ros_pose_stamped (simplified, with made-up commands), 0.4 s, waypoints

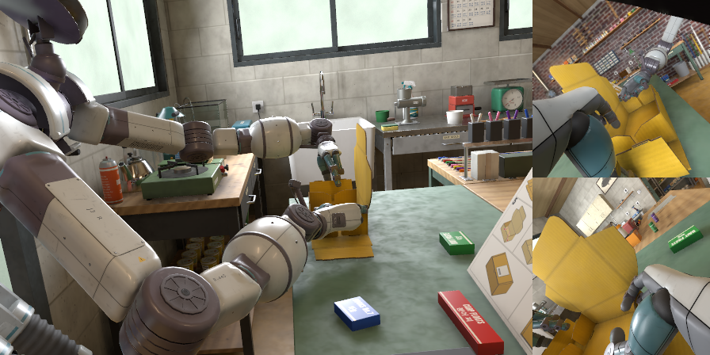R 785 33 883, 24 93 -26, 96 -26 -5, 19, tips 29 29 133, 29 82 134, 9 54 92. L 858 276 893, -2 -47 -88, 5 88 -47, 55, tips 21 -6 153, 22 -108 155, 8 -54 93. Base. Camera 388 -1119 1280, 17 96 -23, 98 -20 -9
right_pose: {position: {x: 0.7851, y: 0.0329, z: 0.8830}, orientation: {x: -0.641, y: -0.470, z: -0.470, w: 0.384}}
right_gripper: {position: 0.0190}
right_thumb: {thumb_x: 0.0286, thumb_y: 0.0287, thumb_z: 0.1332}
right_index: {index_x: 0.0285, index_y: 0.0821, index_z: 0.1340}
right_middle: {middle_x: 0.0086, middle_y: 0.0541, middle_z: 0.0916}
left_pose: {position: {x: 0.8578, y: 0.2761, z: 0.8929}, orientation: {x: -0.026, y: -0.970, z: 0.241, w: 0.002}}
left_gripper: {position: 0.0550}
left_thumb: {thumb_x: 0.0212, thumb_y: -0.0058, thumb_z: 0.1528}
left_index: {index_x: 0.0215, index_y: -0.1083, index_z: 0.1547}
left_middle: {middle_x: 0.0083, middle_y: -0.0542, middle_z: 0.0929}
base: {forward: 0.0000, left: 0.0000, turn_left: 0.000}

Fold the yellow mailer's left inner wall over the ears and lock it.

right_pose: {position: {x: 0.7893, y: 0.0296, z: 0.8624}, orientation: {x: -0.647, y: -0.455, z: -0.464, w: 0.399}}
right_gripper: {position: 0.0210}
right_thumb: {thumb_x: 0.0247, thumb_y: 0.0289, thumb_z: 0.1336}
right_index: {index_x: 0.0252, index_y: 0.0868, index_z: 0.1346}
right_middle: {middle_x: 0.0086, middle_y: 0.0540, middle_z: 0.0918}
left_pose: {position: {x: 0.8504, y: 0.2383, z: 0.9162}, orientation: {x: -0.026, y: -0.984, z: 0.176, w: 0.003}}
left_gripper: {position: 0.0418}
left_thumb: {thumb_x: 0.0217, thumb_y: -0.0088, thumb_z: 0.1539}
left_index: {index_x: 0.0216, index_y: -0.1082, index_z: 0.1548}
left_middle: {middle_x: 0.0083, middle_y: -0.0542, middle_z: 0.0930}
base: {forward: -0.0001, left: 0.0000, turn_left: 0.000}
